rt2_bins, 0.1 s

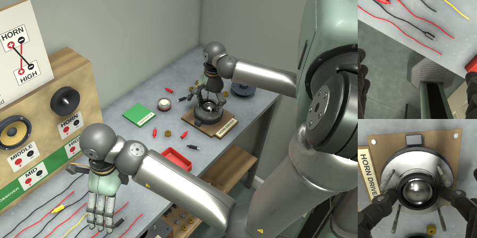R 347 -354 76, 0 0 -100, 90 -43 0, 51, tips 0 -34 145, 23 79 145, 0 34 146, -23 78 145. L 501 194 201, 0 0 -100, 0 -100 0, 126, tips 0 76 145, 23 -74 147, 0 -74 147, -23 -74 147. Base. Camera 226 616 1001, 17 -67 -72, -97 -25 1

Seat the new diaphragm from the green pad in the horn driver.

0 128 128 128 126 128 128 183 128 128 128 128 128 128 128 128 128 128 128 128 128 128 128 128 128 128 0 128 128 128 128 128 128 128 128 128 128 128 128 128 128 128
